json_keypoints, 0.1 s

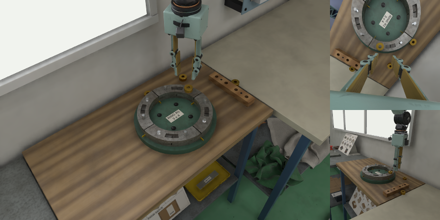R 13 -787 927, 0 0 -100, 42 -91 -1, 52. Base. Camera 554 -224 1585, -41 -53 -74, -76 65 -5
{"arm": {"points": [13.5, -787.8, 1046.9, -2.0, -754.6, 927.1, 28.3, -819.9, 926.7]}, "base": [0.0, 0.0, 0.000]}

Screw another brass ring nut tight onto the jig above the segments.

{"arm": {"points": [7.0, -794.6, 1046.7, -18.3, -768.8, 926.7, 32.1, -820.2, 926.6]}, "base": [-0.1, 0.0, 0.000]}
